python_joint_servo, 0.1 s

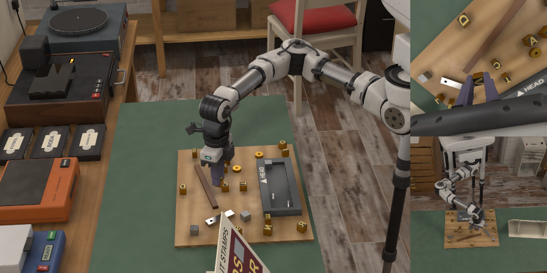R joints 64 98 -89 103 -83 89 79, 731 -102 86, 0 0 -100, -63 -77 0, 20. Torso joints 629. Base. Camera 1080 1266 1150, -19 -81 -55, -96 26 -5
arm.servo_j([1.111, 1.704, -1.548, 1.800, -1.440, 1.561, 1.374])
arm.gripper.move(0.020)
torso.move(0.629)
base.move(0.000, 0.000, 0.000)

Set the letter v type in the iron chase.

arm.servo_j([1.228, 1.688, -1.521, 1.933, -1.441, 1.578, 0.903])
arm.gripper.move(0.000)
